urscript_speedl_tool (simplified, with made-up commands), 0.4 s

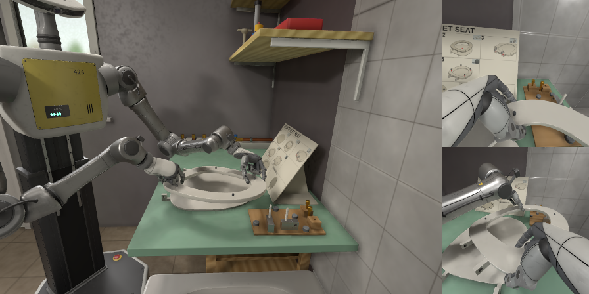R -183 392 799, 4 85 53, 100 0 -8, 36, tips 13 15 134, 16 87 135, 7 48 68, -11 46 60. L 151 393 827, 15 79 -60, -96 -2 -26, 32, tips 13 -17 134, 17 -83 135, 7 -49 68, -11 -47 60. Base. Camera 1281, 1 30 95, 100 -2 0

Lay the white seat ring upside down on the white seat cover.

right: speedl(in_tool([0.004, 0.018, 0.039, 0.30, -0.02, -0.46]), a=5)
right: rq_move(203)
right: set_thumb([-0.003, 0.005, -0.003])
right: set_index([0.000, 0.000, 0.000])
right: set_middle([0.000, 0.000, 0.000])
right: set_ring([0.000, 0.000, 0.000])
left: speedl(in_tool([-0.177, -0.038, -0.091, 0.33, 0.01, -0.42]), a=5)
left: rq_move(212)
left: set_thumb([0.000, 0.000, 0.000])
left: set_index([0.000, 0.000, 0.000])
left: set_middle([0.000, 0.000, 0.000])
left: set_ring([0.000, 0.000, 0.000])
set_base([0.000, 0.000, 0.000])
